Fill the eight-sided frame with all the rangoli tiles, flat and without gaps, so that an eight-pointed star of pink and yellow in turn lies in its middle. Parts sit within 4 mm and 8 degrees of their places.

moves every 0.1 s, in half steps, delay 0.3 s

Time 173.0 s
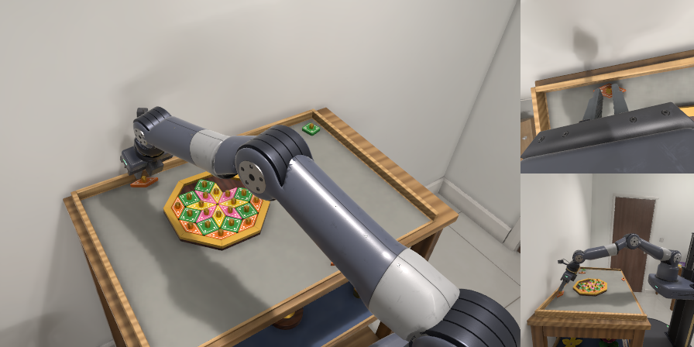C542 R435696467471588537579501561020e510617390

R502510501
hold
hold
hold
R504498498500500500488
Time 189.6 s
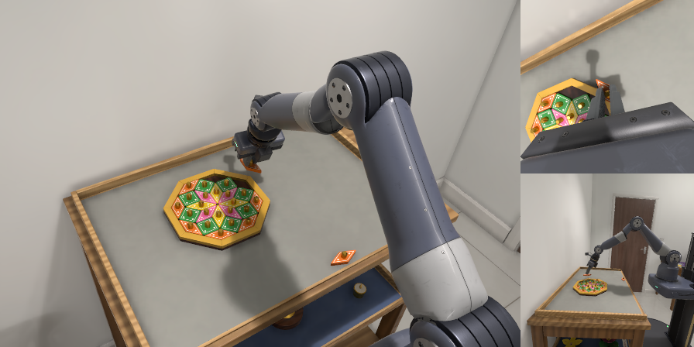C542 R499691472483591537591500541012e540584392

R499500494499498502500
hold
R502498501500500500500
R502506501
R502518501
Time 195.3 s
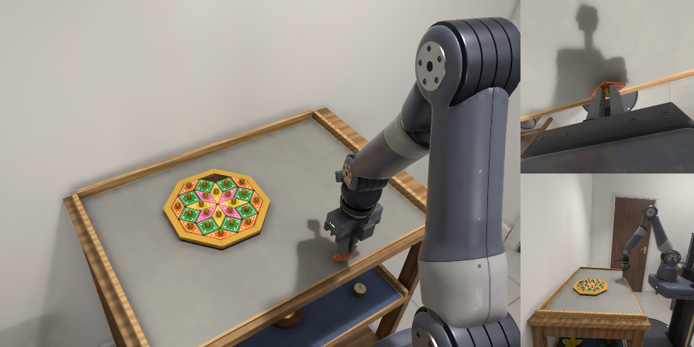C542 R553696411500600500586500551012e563563373

R417492565500512500500
R417492567500514503500
R418494566500514503500
R420496564502512501500
R417498565500512500500
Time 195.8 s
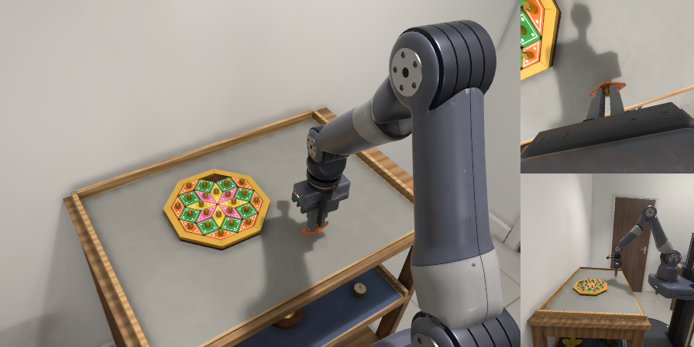C542 R533692427500600499592500540012e552568379

R416498566500514500500
R417498565502514501500
R420500564502512501500
R418502566502512501500
R420502564502512501500
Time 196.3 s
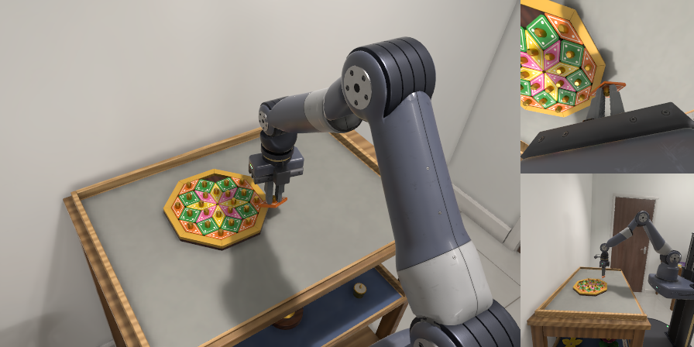C542 R510691445500600499596500528012e541581389

R420504564502514501500
R421506563502514501500
R433508554502512501500
R451506540502510501500
R474502520
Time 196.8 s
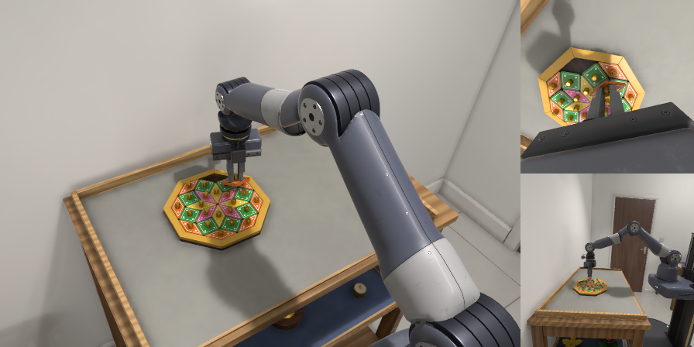C542 R490692461500600499598500518012e531597397

R492498507
hold
hold
hold
hold
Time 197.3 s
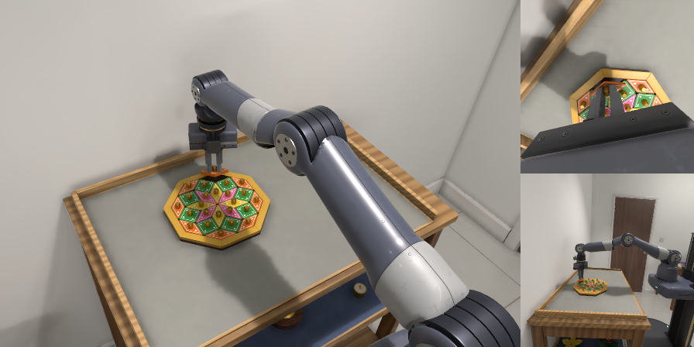C542 R479693470500600499599500511012e525615402

hold
R503496500
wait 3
R502512497
R502524497
R501524498
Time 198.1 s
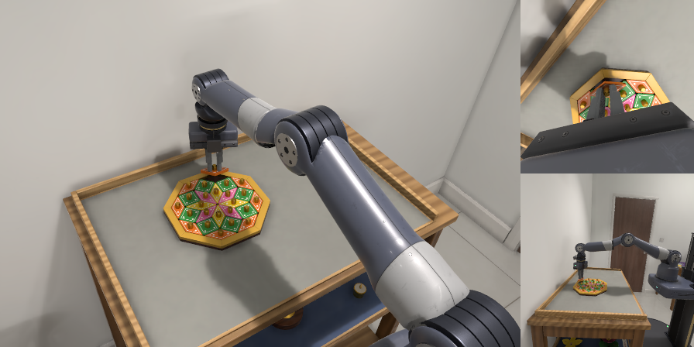C542 R479693470500600499599500511012e525615402

R501518498
R501514498
R501512498
R501506498
hold
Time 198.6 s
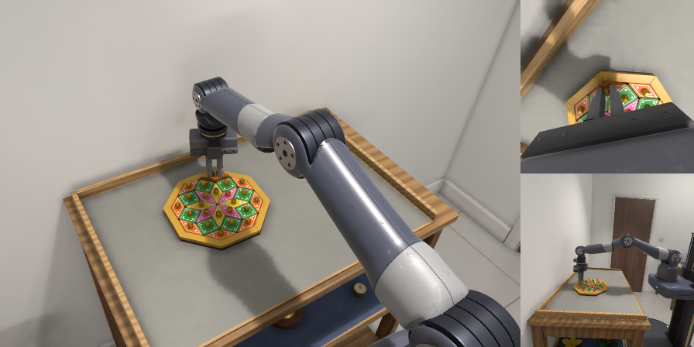C542 R479699470500600499599500511012e524617403

hold
R503498500500500500510
R503498500500500500508
hold
R501498498
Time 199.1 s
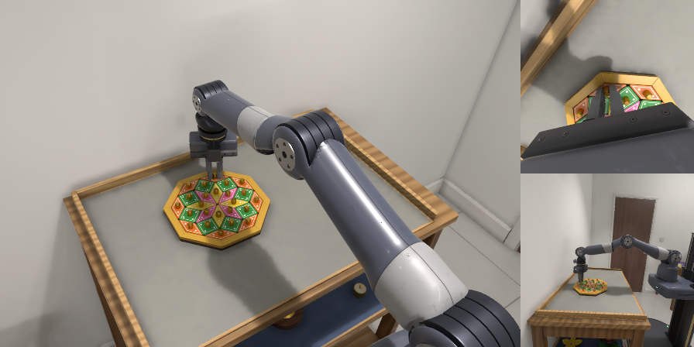C542 R479700470500600499599500511018e524618403

R501490498
R501454498
R502418497500500500524
R511414486
R518424474
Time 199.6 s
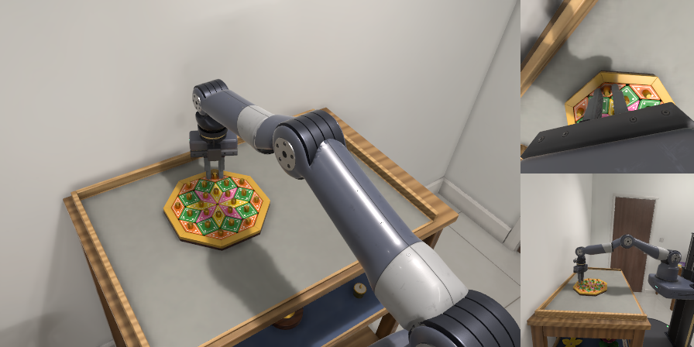C542 R479699470500600499599500511020e524617403

R525426464
R528418461
R525426464
R519446472
R509470485
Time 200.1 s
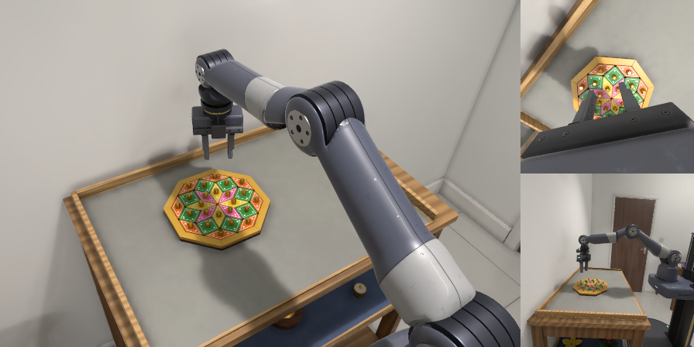C542 R484674463500600500599500511044e530596395

hold
hold
hold
R504498498
hold
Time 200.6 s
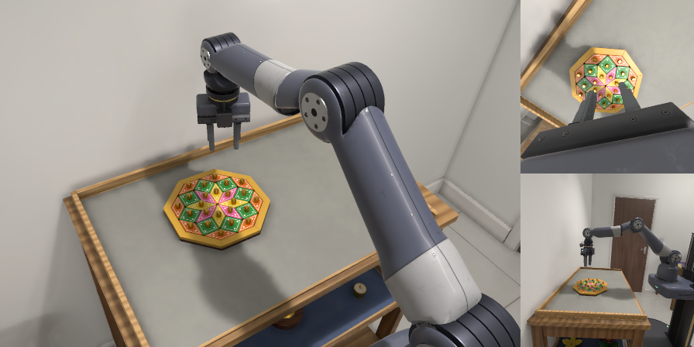C542 R486667460500600499599500511044e532589391

hold
hold
hold
hold
hold
hold
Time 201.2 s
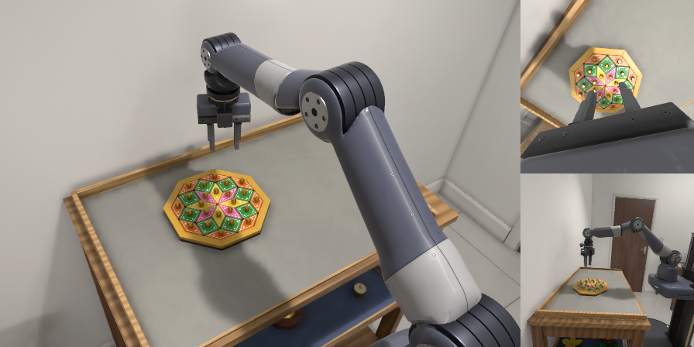C542 R486667459500600499599500511044e532589391

hold
hold
hold
hold
hold
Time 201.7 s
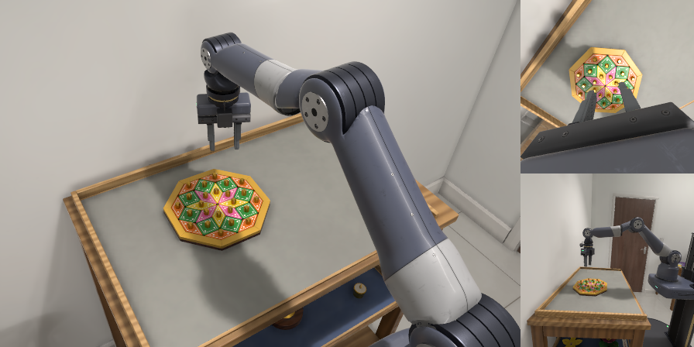C542 R486667459500600499599500511044e532589391

done
